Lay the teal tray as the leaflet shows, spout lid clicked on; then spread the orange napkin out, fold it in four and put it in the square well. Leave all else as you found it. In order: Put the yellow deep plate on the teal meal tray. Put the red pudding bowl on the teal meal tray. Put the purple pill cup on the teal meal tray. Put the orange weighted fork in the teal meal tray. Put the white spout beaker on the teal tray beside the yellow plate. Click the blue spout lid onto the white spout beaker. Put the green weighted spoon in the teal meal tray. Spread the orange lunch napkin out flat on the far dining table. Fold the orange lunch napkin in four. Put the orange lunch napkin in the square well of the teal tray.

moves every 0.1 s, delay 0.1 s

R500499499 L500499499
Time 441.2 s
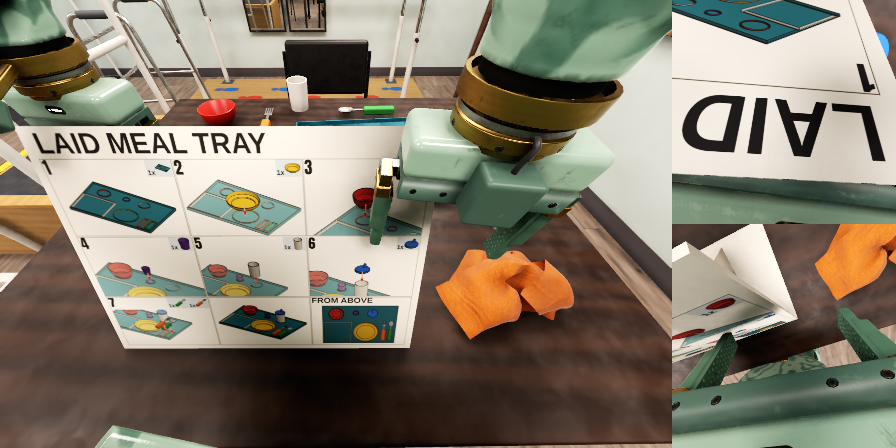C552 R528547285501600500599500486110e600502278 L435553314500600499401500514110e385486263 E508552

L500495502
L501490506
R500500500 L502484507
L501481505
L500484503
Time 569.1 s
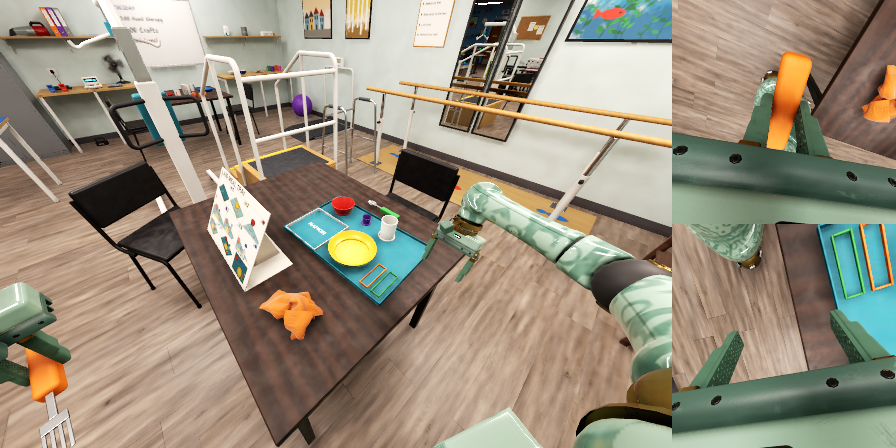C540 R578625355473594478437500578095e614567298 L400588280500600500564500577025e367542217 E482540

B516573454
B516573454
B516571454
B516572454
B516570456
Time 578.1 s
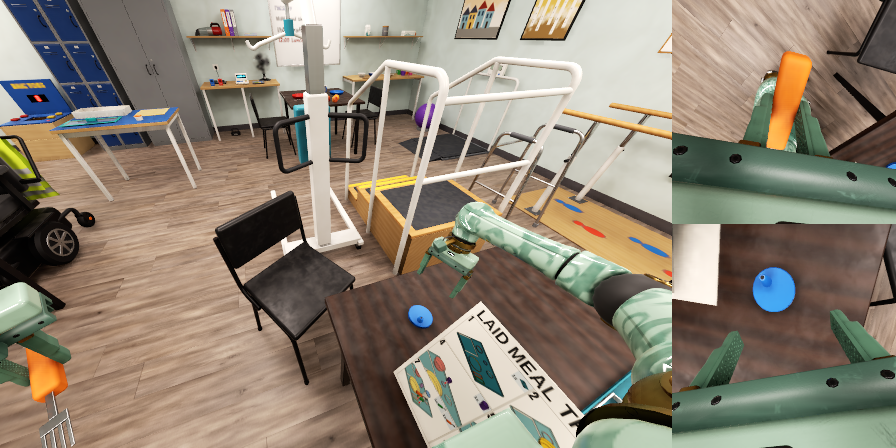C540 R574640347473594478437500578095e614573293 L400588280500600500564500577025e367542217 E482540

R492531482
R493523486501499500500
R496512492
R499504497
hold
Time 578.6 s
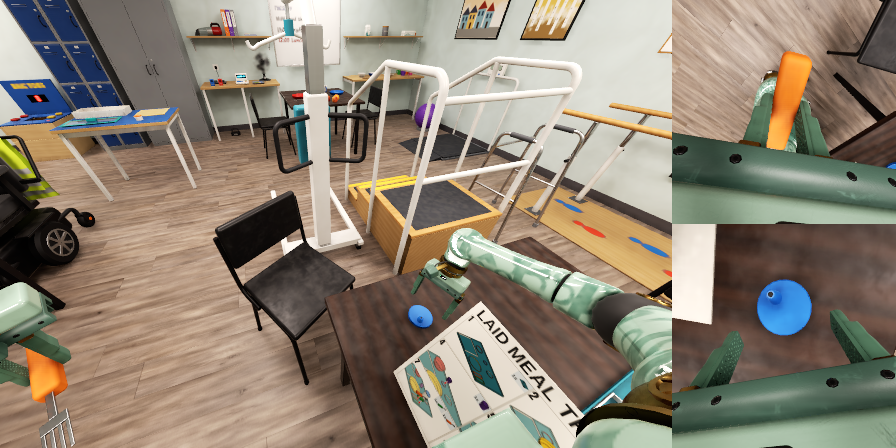C540 R571650342474594478436500577095e614577290 L400588280500600500564500577025e367542217 E482540

hold
R496508497
R492516493
R490521491
R492520493
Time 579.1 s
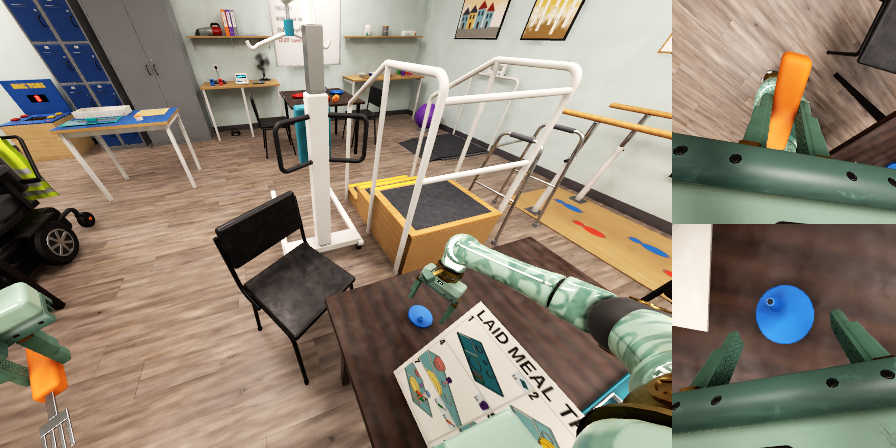C540 R569655339473594478436500577095e612580289 L400588280500600500564500577025e367542217 E482540

R494520494
R495517495
R497511497
hold
hold
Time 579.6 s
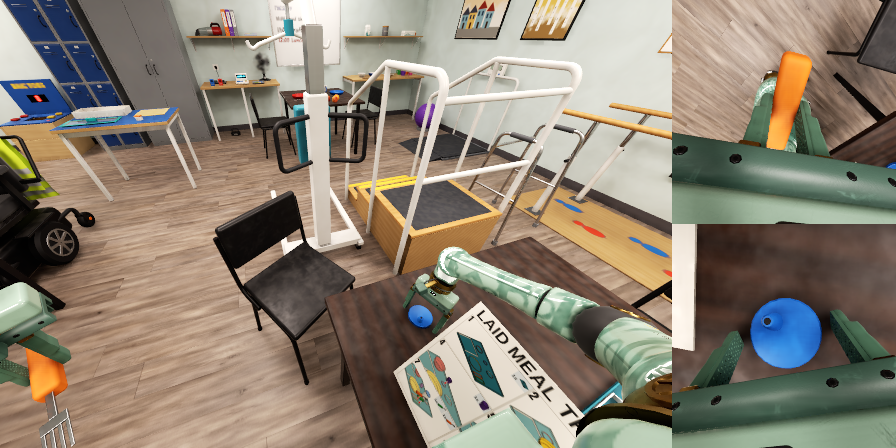C540 R566663338473594478436500577095e609584288 L400588280500600500564500577025e367542217 E482540

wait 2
R500500500500500500494
hold
R500499500500500500494
hold
R500499499500500500494
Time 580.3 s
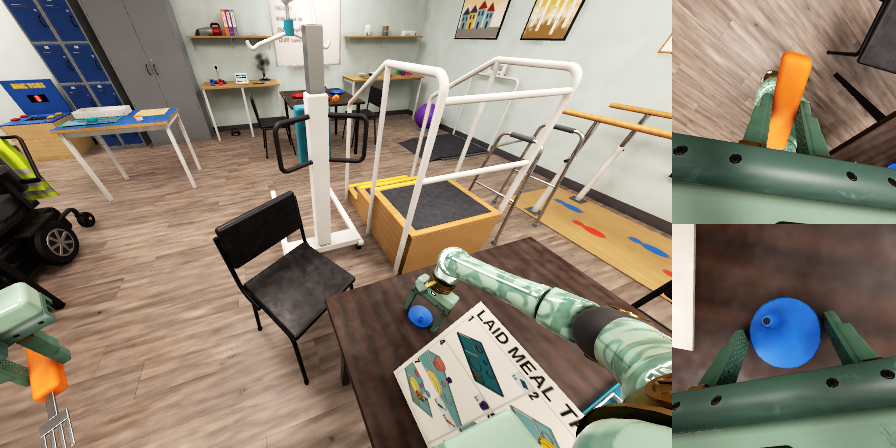C540 R566662338473594478436500577083e609584288 L400588280500600500564500577025e367542217 E482540

R500500499
R500500500500500500494
R500500500
R500500500500500500494
hold
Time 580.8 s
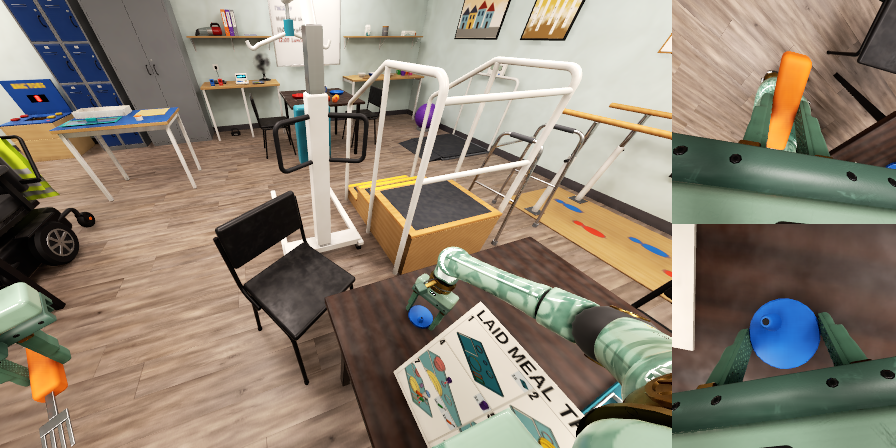C540 R566663338473594478436500577072e609584288 L400588280500600500564500577025e367542217 E482540

hold
R500500500500500500494
R500500500500500500494
hold
R500500499500500500504
R500498499
R500488500
R499476500
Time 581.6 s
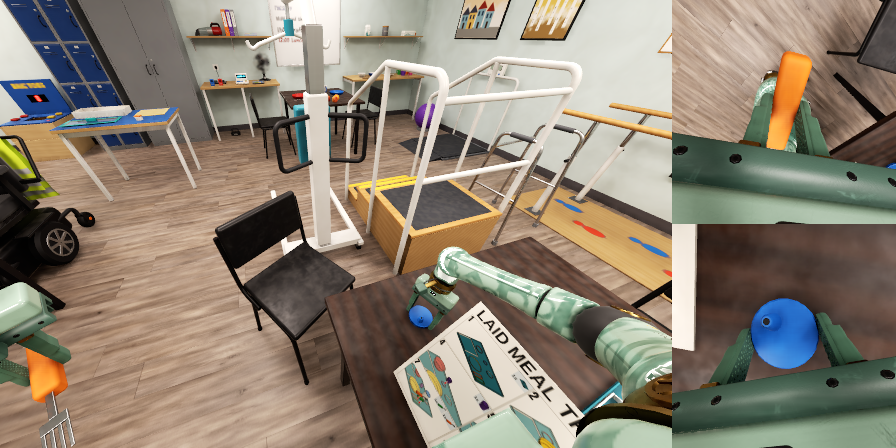C540 R566661337474594478436500577067e610583288 L400588280500600500564500577025e367542217 E482540

R491467500500498500500
R482464499500496500500
R472462499499493500500
R467462499499492501500
R465462498499492501500
